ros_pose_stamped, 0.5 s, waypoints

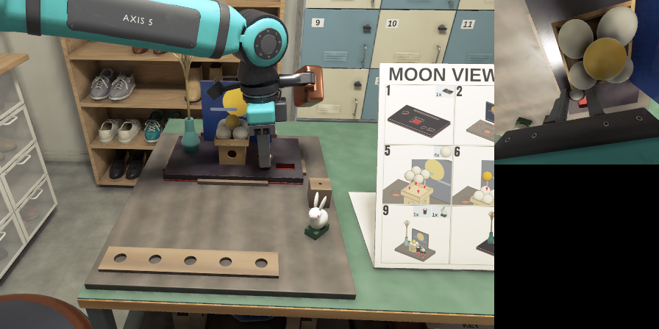R 529 443 55, 9 3 -100, -32 95 0, 30. Camera 729 -166 433, -31 79 -53, 93 36 0
pose: {position: {x: 0.5293, y: 0.4426, z: 0.0549}, orientation: {x: -0.163, y: 0.986, z: 0.006, w: 0.044}}
gripper: {position: 0.0298}

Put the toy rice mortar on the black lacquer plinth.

pose: {position: {x: 0.5288, y: 0.4423, z: 0.0510}, orientation: {x: -0.163, y: 0.986, z: 0.007, w: 0.045}}
gripper: {position: 0.0508}
